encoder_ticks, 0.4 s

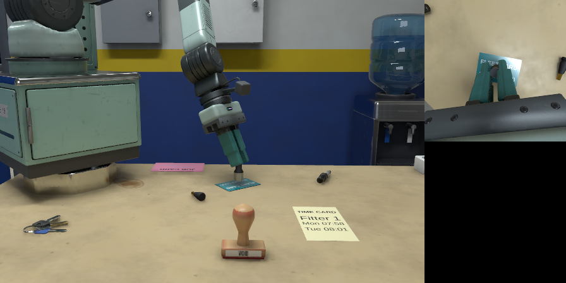R joints -96 65 -44 134 145 26 102, 274 253 58, 43 7 -90, 17 -99 0, 13. Camera 852 -366 282, -71 67 -21, 68 73 0
951,2783,1551,3568,3697,2341,3208,13

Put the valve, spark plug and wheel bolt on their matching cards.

952,2805,1557,3561,3711,2353,3209,7
